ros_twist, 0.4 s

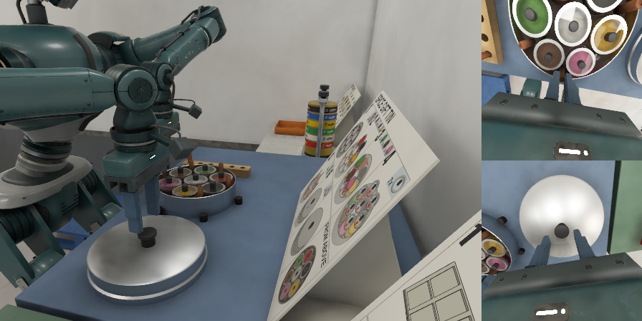R 407 -244 91, -1 0 -100, 1 -100 0, 45. L 315 -3 78, 0 0 -100, -1 -100 0, 10. Base. Camera 676 -642 365, -24 90 -36, 97 26 0

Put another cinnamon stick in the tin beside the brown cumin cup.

right_twist: {linear: {x: 0.000, y: 0.000, z: 0.000}, angular: {x: 0.00, y: 0.00, z: 0.00}}
right_gripper: {position: 0.045}
left_twist: {linear: {x: 0.000, y: 0.000, z: -0.025}, angular: {x: 0.00, y: 0.00, z: 0.00}}
left_gripper: {position: 0.000}
cmd_vel: {linear: {x: 0.000, y: 0.000}, angular: {z: 0.000}}
